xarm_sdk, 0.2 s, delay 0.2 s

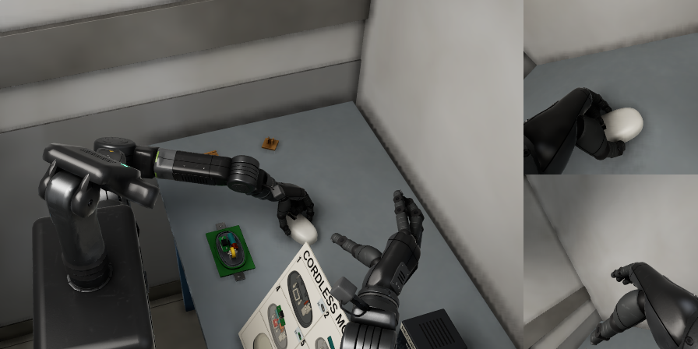R 439 -34 507, -5 98 -20, 90 14 42, 96, tips 15 -12 123, 21 106 124, 4 106 125, -13 107 122, -28 104 102. L 460 370 24, 15 -33 -93, -91 -42 0, 37, tips 15 -11 124, 15 -82 126, 6 -44 74, -10 -40 66, -22 -39 60. Base. Camera 114 -647 1300, 17 68 -72, 97 -24 0
right.set_servo_cartesian([438.8, -34.5, 507.3, 115.8, -62.2, 159.9])
right.set_gripper_position(850)
right.move_thumb(14.9, -12.0, 123.1)
right.move_index(21.1, 105.6, 124.2)
right.move_middle(3.9, 106.3, 125.3)
right.move_ring(-12.6, 106.7, 121.6)
right.move_little(-28.1, 104.4, 102.2)
left.set_servo_cartesian([460.4, 369.8, 23.6, 179.9, -21.4, -65.2])
left.set_gripper_position(325)
left.move_thumb(14.6, -11.4, 124.5)
left.move_index(14.8, -82.5, 125.6)
left.move_middle(6.1, -43.7, 74.0)
left.move_ring(-9.9, -40.2, 65.9)
left.move_little(-21.7, -38.6, 59.6)
base.move(0.0, 0.0, 0.0)

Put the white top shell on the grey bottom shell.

right.set_servo_cartesian([438.8, -34.4, 507.3, 115.9, -62.2, 159.8])
left.set_gripper_position(168)
left.move_thumb(15.7, -29.0, 122.0)
left.move_index(16.1, -64.2, 123.1)
left.move_middle(6.1, -43.7, 71.0)
left.move_ring(-9.9, -40.2, 62.9)
left.move_little(-20.6, -38.8, 56.5)
